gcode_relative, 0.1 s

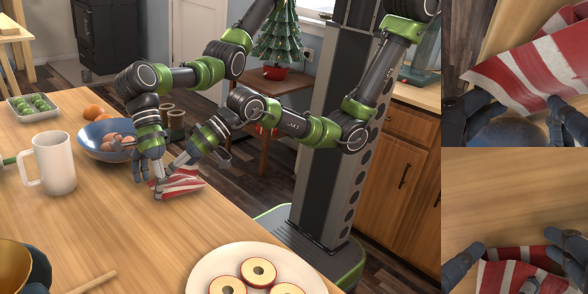R 728 36 24, 6 2 -100, -8 -100 -2, 67, tips 0 -42 145, 12 41 147, -12 43 147. L 635 10 24, 29 -52 -80, 92 39 9, 43, tips 0 45 145, 12 -15 147, -12 -15 147. Camera 1063 663 532, -57 -66 -50, -78 63 6

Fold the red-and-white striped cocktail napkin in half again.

T1 G91 G1 X-0.2 Y-0.9 Z5.3 A0.0 B0.3 C-1.0 S69.4
T1 M100 (middle) 0.0 -1.4 -0.2
T2 G91 G1 X-1.0 Y0.2 Z1.0 A0.4 B-2.3 C1.1 S32.7
T2 M100 (thumb) 0.0 -4.3 0.0
T2 M100 (index) 0.0 -0.9 -0.1
